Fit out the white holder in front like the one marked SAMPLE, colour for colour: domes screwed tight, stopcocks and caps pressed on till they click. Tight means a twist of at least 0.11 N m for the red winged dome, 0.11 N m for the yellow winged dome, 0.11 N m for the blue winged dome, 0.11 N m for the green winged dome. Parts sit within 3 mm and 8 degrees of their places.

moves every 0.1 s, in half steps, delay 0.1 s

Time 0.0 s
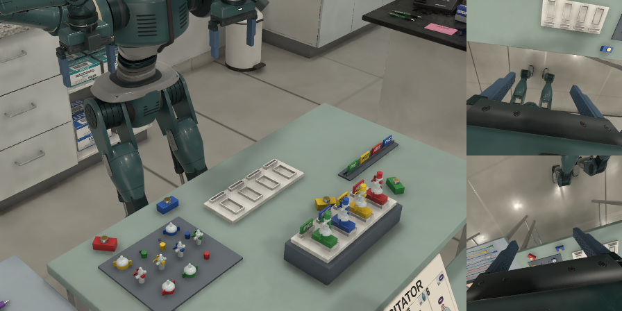C534 R417672582500600501575500566110e347635601 L503666615501600500425500434110e533625682

hold
B503499499
B512495498
B523490496
B535485493
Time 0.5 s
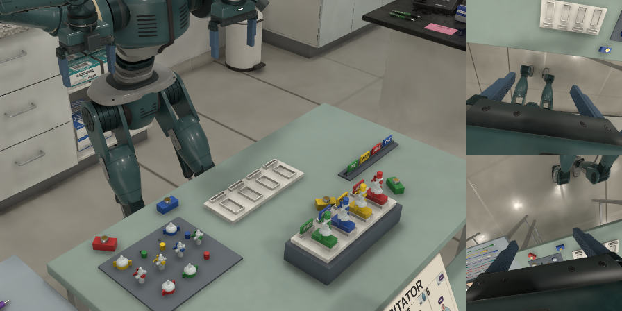C534 R418672578500600500576500565110e347635597 L504665610501600499425500434110e534625677

B545481491
B553478489
B557475489
B560474488
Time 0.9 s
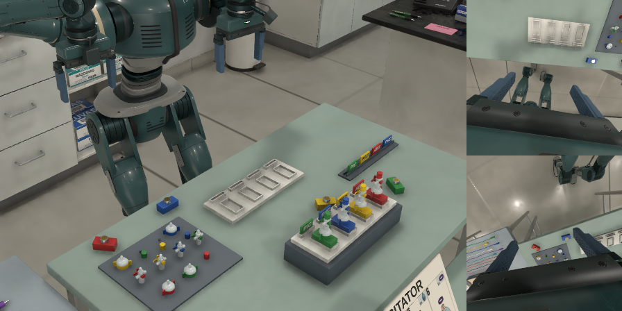C534 R422672556500600500578500563110e351635577 L509666586501600499423500436110e540625652

B560474488
B558475488
B554477489
B547480491
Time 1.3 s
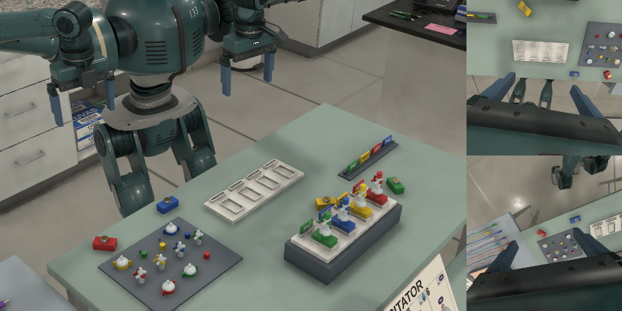C534 R425672530500600501580500560110e355635554 L513666557501600500421500439110e547625622

B538484492
B527489494
B516493497
hold
